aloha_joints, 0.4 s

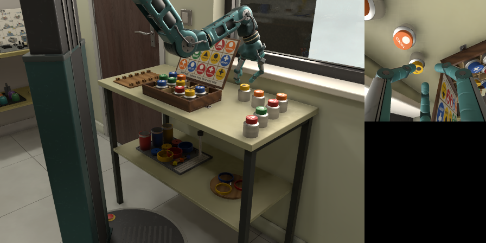R joints -32 29 82 -14 -86 -130, 494 278 99, -16 23 -96, -94 26 22, 47, tips 0 -32 153, 28 16 153, -28 16 153. Torso joints 685. Base. Camera 233 -998 498, 1 91 -42, 100 -2 -1
[-0.565, 0.508, 1.427, -0.253, -1.493, -2.263, 0.32, 0.000, -0.032, 0.153, 0.028, 0.016, 0.153, -0.028, 0.016, 0.153, 0.685, 0.000, 0.000, 0.000]

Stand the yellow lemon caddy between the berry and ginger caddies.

[-0.682, 0.536, 1.307, -0.466, -1.366, -2.200, 0.32, 0.000, -0.032, 0.153, 0.028, 0.017, 0.153, -0.028, 0.016, 0.153, 0.685, 0.000, 0.000, 0.000]
